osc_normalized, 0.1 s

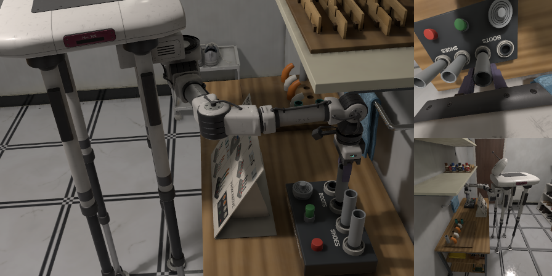R 614 -453 194, 0 0 -100, 20 98 0, 34. Base. Camera 47 -1393 1091, 15 80 -58, 97 -23 -7

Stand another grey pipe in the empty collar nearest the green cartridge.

[0.003, -0.001, -0.008, 0.000, 0.000, 0.000, 0.56, 0.000, 0.000, 0.000]
